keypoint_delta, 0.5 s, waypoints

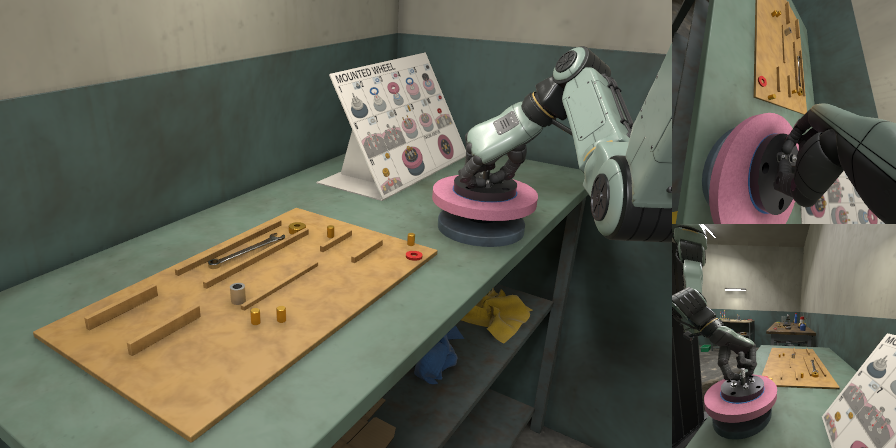R 287 390 1063, 1 87 50, -99 9 -14, 1, tips 20 41 130, 25 69 130, 9 54 78, -14 50 70. Base. Camera 493, 0 41 91, 100 0 0

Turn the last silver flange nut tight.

R515500501473500504463501488t500495500i499505500m500500501r500500500 B500500500
